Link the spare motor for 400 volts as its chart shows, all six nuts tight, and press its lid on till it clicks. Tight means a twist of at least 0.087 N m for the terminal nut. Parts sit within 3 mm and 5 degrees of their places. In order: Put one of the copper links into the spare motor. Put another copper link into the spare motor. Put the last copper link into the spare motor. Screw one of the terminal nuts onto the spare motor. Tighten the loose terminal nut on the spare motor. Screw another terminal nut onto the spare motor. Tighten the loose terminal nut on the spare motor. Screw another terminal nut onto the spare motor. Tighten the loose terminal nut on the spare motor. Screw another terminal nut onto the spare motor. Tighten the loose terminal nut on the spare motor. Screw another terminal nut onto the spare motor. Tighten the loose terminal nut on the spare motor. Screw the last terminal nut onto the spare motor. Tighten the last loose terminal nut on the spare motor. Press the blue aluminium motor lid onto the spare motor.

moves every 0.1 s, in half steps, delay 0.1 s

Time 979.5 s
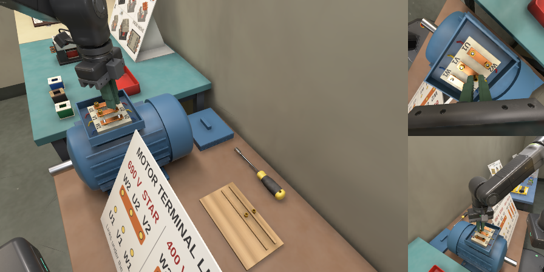C545 R442593371500600500544500590009e419474304

R500500497500612500500
R500500497500612500500
R500500497500604500500
R500500497500566500500
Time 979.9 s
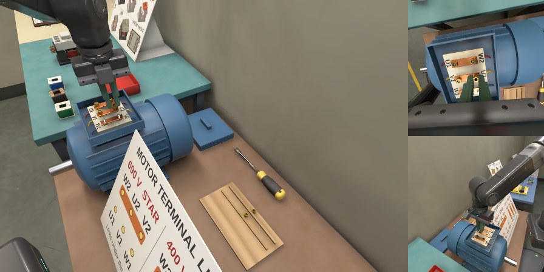C545 R442593371500600500596500528009e419474304

R500500497500524500500
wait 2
R500500497500500500510
R500500497500500500507
hold
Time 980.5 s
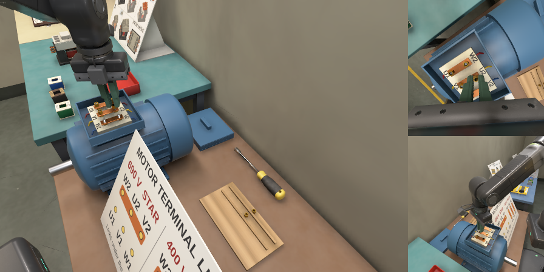C545 R442593371500600500600500509009e419474304

hold
hold
hold
R500498500500474500500
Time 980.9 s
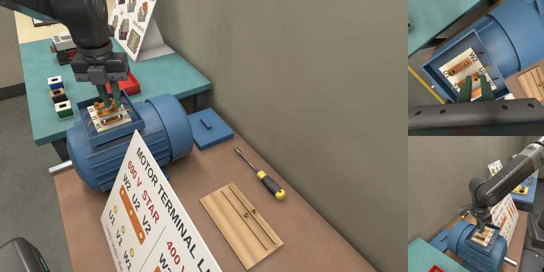C545 R442593371500600500600500509016e419474305

R500498500500428500500
R500500497500396500500
R500500497500384500500
R500500497500382500500
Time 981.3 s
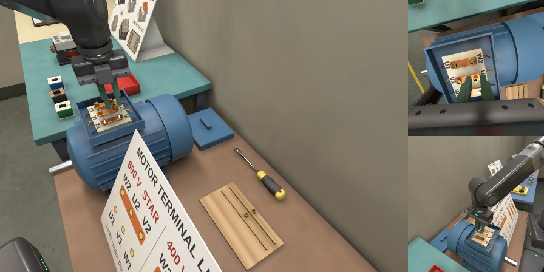C545 R442593371500600500580500560016e419475305

R500498497500382500500
R500498497500384500500
R499500498501384502500
R499500498500382500500
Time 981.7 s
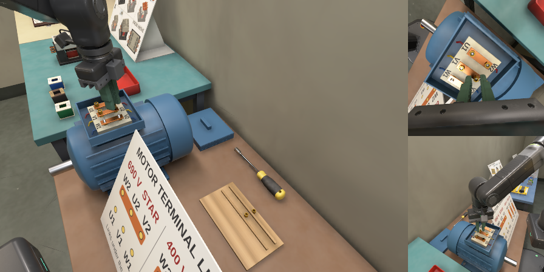C545 R442593371500600500505500600016e419474305

R502500499500382500500
R500500497500384500500
R500500497500384500500
R500498497500382500500
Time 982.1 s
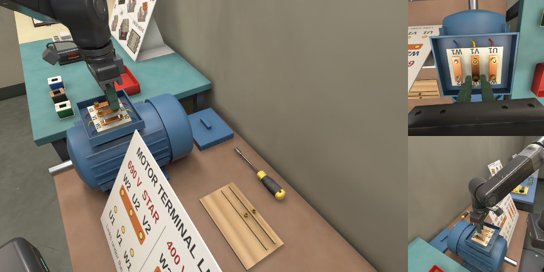C545 R442594371500600500427500568016e419475305

R500498497500382500500
R500500497500384500500
R500500497500384500500
R502500499500382500500
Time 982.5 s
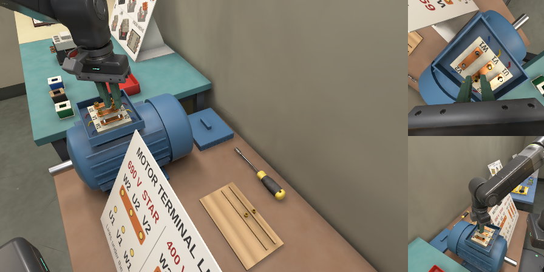C545 R442594371500600500401500487016e419475305

R502498499502382499500
R500500497502384499500
R498500497500384500500
R499500498500384500500
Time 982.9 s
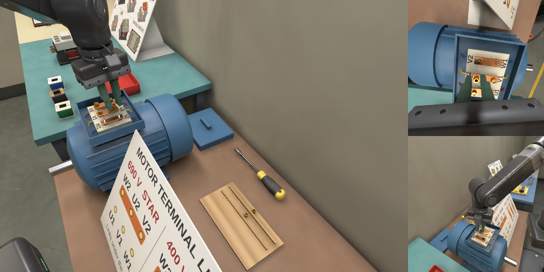C545 R442594371500600500446500416016e419475305

R502498499500382500500
R500498497500382500500
R500500497500384500500
R500500497502410499484
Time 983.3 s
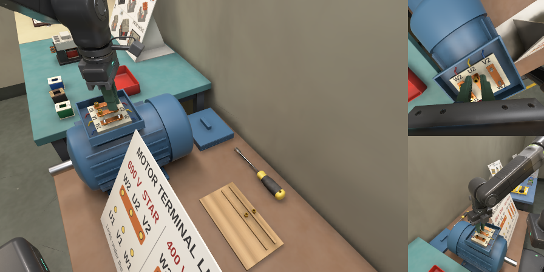C545 R442594371500600500530500405016e419475305

R500500497502456499500
R500498497500488500500
hold
hold
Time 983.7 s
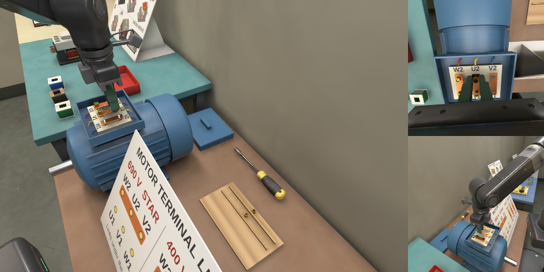C545 R442594371500600500557500418009e419475305

hold
R500498497500526500500
R500498497500572500500
R500498497500606500500
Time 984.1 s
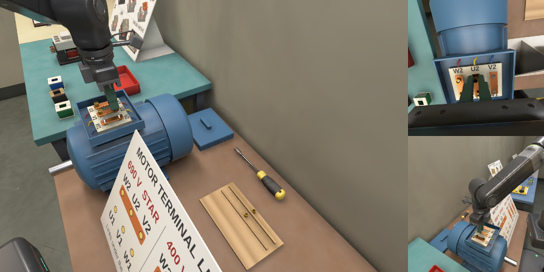C545 R442594371500600500536500407009e419475305

R500498497500616500500
R500498497500618500500
R500498497500618500500
R500498497500616500500
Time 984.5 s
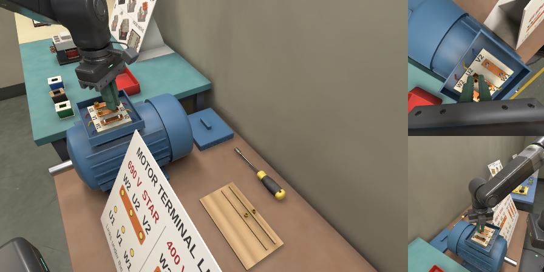C545 R442594371500600500451500413009e419475305

R500498497500616500500
R500498497500618500500
R500498497500618500500
R500498497500618500500
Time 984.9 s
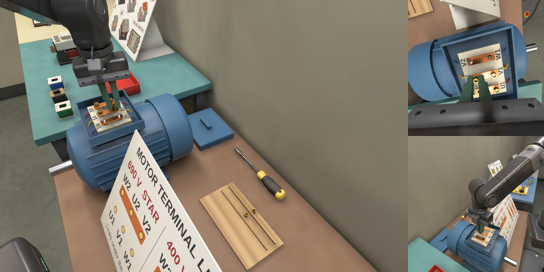C545 R442594371500600500402500481009e419475305

R500498497500618500500
R500498497500618500500
R500498497501616502500
R500498497501616502500
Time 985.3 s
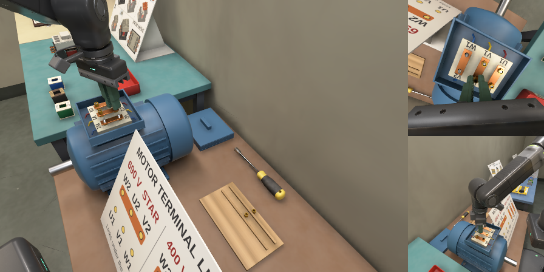C545 R442594371500600500423500563009e419475305

R500498497500618500500
R500498497500618500500
R500498497500618500500
R500498497500618500500
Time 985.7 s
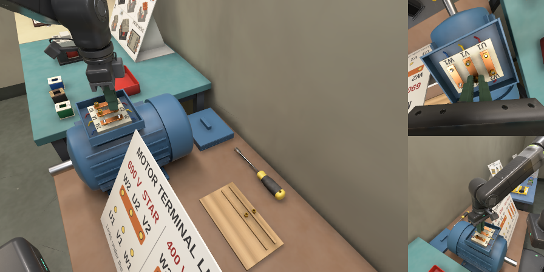C545 R442594371500600500499500600009e419475305

R500498497500618500500
R500498497500616500500
R500498497500616500500
R500498497500618500500
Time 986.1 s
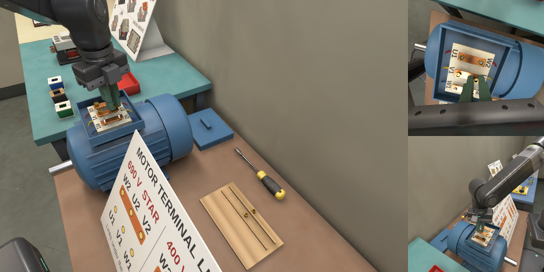C545 R442594371500600500576500565009e419475305

R500498497500618500500
R500498497500592500510
R500498497500546500507
hold
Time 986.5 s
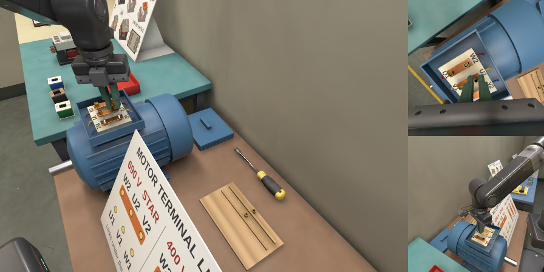C545 R442594371500600500600500507011e419475305

hold
R500498497500472500500
R500498497500426500500
R500498500500394500500
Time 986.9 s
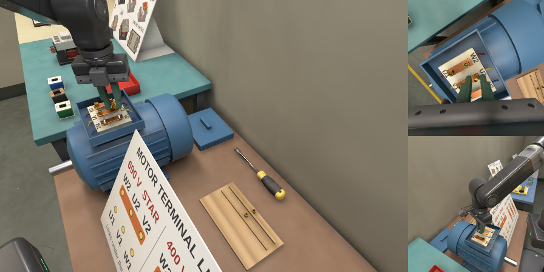C545 R442594371500600500595500531016e419475305

R500498500502384499500
R500500497500384500500
R499500496500384500500
R500498497500384500500
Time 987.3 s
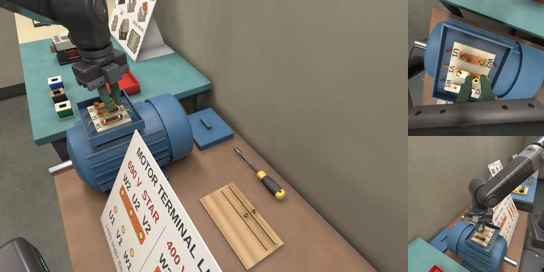C545 R442594371500600500538500592016e419475305

R500498497500382500500
R500498497500382500500
R500500497500384500500
R500498497500384500500
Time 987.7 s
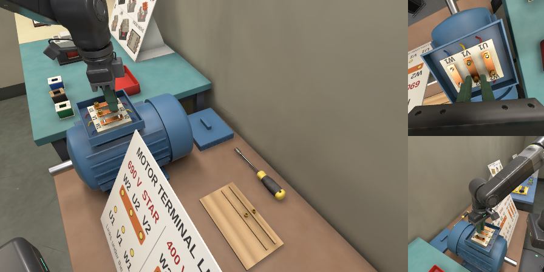C545 R442594371500600500454500589016e419475305

R500498497500382500500
R502498499500382500500
R500500500500384500500
R499500498500384500500
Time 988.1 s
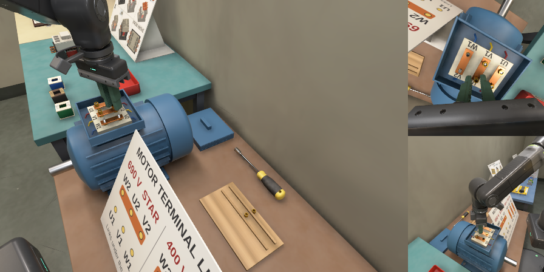C545 R442594371500600500402500522016e419475305

R500498497500382500500
R500498497500382500500
R500498497502384499500
R500498497502384499500
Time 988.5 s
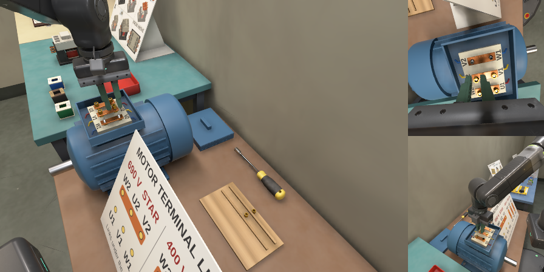C545 R442594371500600500421500439016e419475305

R500498497500382500500
R500500497500382500500
R500500497500384500500
R500498497502384499500
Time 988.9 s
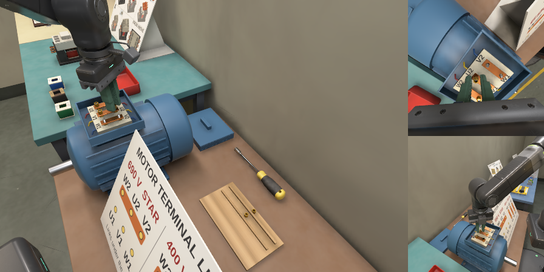C545 R442595371500600500496500400016e419475305

R499498498502382499500
R499498498500408500484
R500498497500456500500
hold
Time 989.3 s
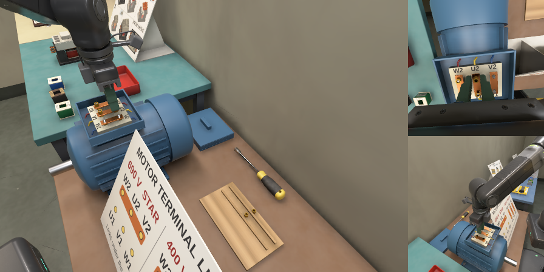C545 R442594371500600500555500417015e419475305

hold
R500498497500500500500
hold
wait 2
R500498497500550500500
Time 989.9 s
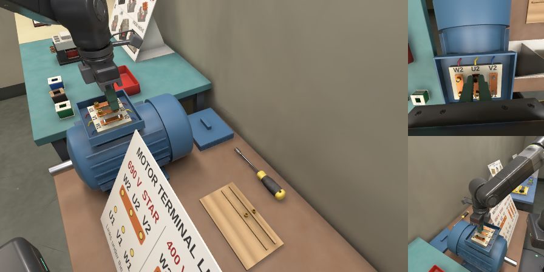C545 R442594371500600500556500417009e419475305

R500498497500598500500
R500498497500616500500
R500498497500616500500
R500498497500616500500
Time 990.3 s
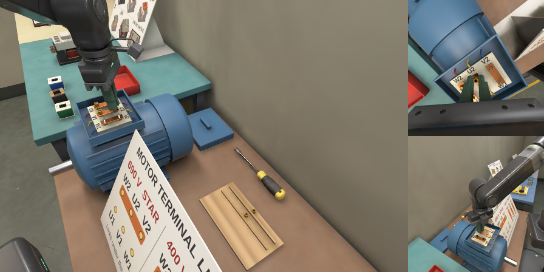C545 R442594371500600500480500402009e419475305

R500498497500618500500
R500498497500618500500
R500498497500618500500
R500498497500618500500
